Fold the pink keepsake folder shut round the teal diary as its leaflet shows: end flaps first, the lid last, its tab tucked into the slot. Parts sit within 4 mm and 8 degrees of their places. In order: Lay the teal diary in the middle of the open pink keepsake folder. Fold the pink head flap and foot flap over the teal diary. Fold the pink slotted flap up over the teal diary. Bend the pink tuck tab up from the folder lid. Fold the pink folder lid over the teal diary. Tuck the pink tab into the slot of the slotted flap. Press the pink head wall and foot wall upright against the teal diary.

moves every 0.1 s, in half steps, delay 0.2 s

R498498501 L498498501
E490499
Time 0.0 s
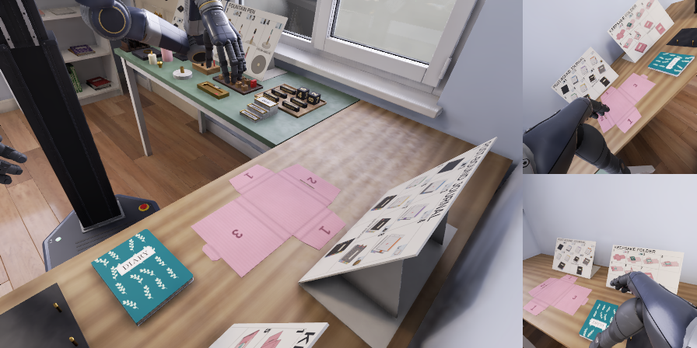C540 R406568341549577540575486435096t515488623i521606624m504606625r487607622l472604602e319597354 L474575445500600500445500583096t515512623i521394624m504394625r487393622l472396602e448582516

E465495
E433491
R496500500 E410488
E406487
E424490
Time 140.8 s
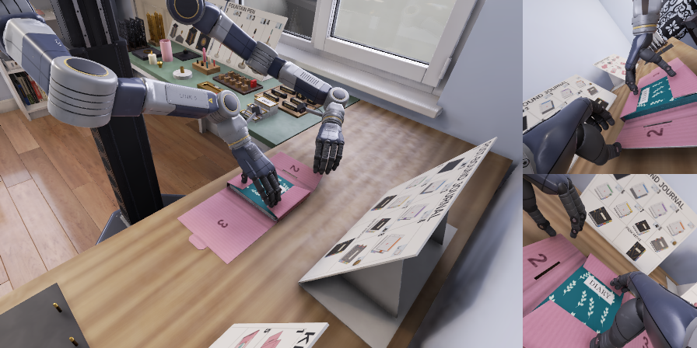C540 R504637397501600499577498437096t515492623i521606624m505606626r487607621l472605602e427557366 L547633418487585449522552582031t515476625i521430625m504430625r488429622l472427609e503588509

Lt506493499
Rm501500500
Lt506494498
hold
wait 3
Rt502500499m500500501
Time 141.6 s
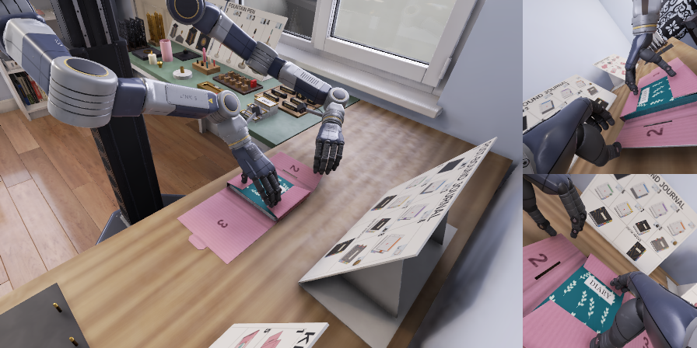C540 R504637397501600499578499437096t515492623i521606624m504606625r487607621l472605602e427557366 L547634418487585449522552582031t515476624i521430625m504430625r488429622l472427609e503588509

hold
hold
Rt502500500
Rt501500500m501499501 Lt505495500
hold
hold
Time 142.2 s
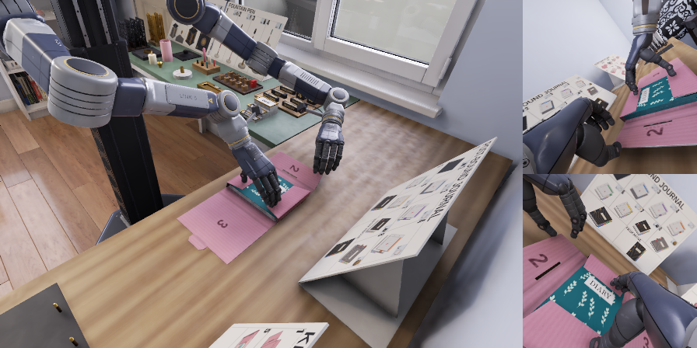C540 R504637397501600499578498437096t516491622i521606624m504606625r487607621l472605602e427557366 L547634418487585449522552582031t515476624i521430625m504430625r488429622l472427609e503588509

Rt500501500
hold
Rm502500500
hold
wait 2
Rt499500500
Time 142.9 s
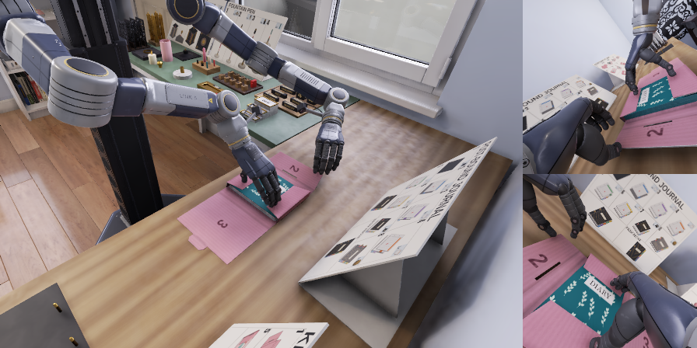C540 R504637397501600499577498437096t516492622i521606624m504607625r487607621l472605602e427557366 L546634418487585449522552582031t515476625i521430625m504430625r488429622l472427609e503588509

hold
Rm501499500
Lt505494499
hold
hold
hold
hold
Rm501499501 Lt504495499
hold
hold
hold
hold
hold
hold
hold
hold
hold
Lt503495499
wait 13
Lt503496499
hold
hold
hold
hold
hold
hold
Lt504495500
hold
hold
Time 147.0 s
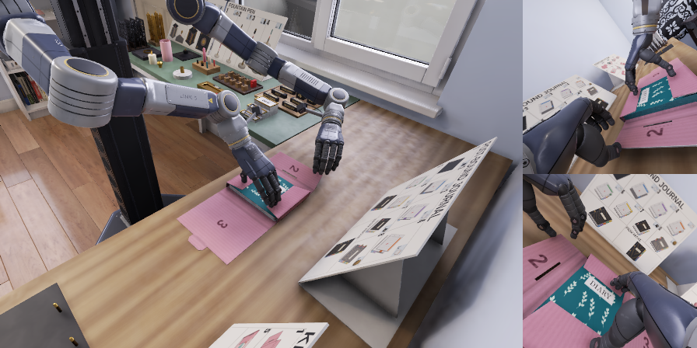C540 R504637397501600499577498437096t516491622i521606624m504606625r487607621l472605602e427557366 L546634418487585449522553582032t515477624i521430625m504430625r488429622l472427609e503588509

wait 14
Lt503495499
hold
hold
hold
hold
hold
hold
hold
hold
hold
hold
hold
hold
Rm501498501
hold
hold
hold
hold
hold
Lt504495499
Rm501499500
hold
hold
hold
hold
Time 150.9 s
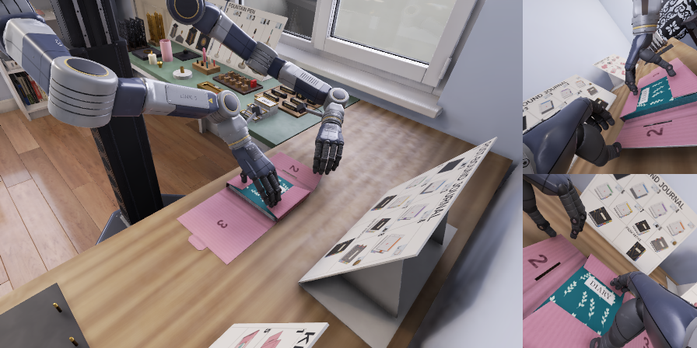C540 R504637397501600499577498437096t516491622i521606624m504606625r487607621l472605602e427557366 L546634418487585449522553582031t515476624i521430625m504430625r488429622l472427609e503588509

hold
Rm501499501
hold
hold
hold
Lt503495500
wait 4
